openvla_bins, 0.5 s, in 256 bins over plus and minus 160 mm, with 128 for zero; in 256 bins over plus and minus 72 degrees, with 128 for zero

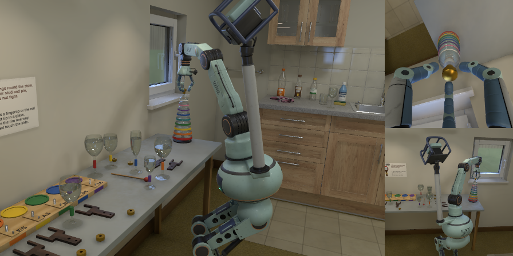R -52 -247 2071, -4 97 24, -95 3 -30, 44, tips 0 -30 146, 26 15 146, -26 15 146. Base. Camera 611, 4 -97 -24

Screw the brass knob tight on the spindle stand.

128 128 128 128 134 130 19 128 138 128 119 123 128 137 123 128 128 128 128
